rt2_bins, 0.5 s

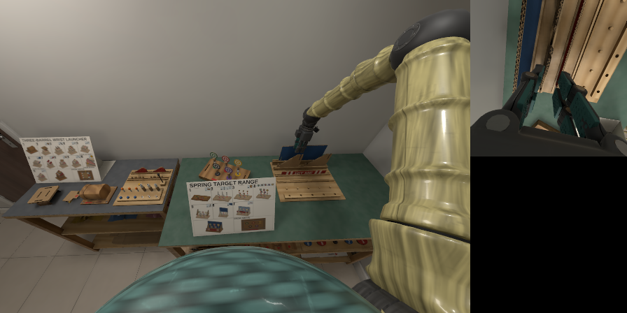R 814 -456 1012, 0 0 -100, -100 9 0, 26. Base. Camera 130 -8 1665, 70 -5 -71, -8 -100 0

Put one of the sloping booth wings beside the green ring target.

0 130 109 103 129 128 136 196 128 128 128
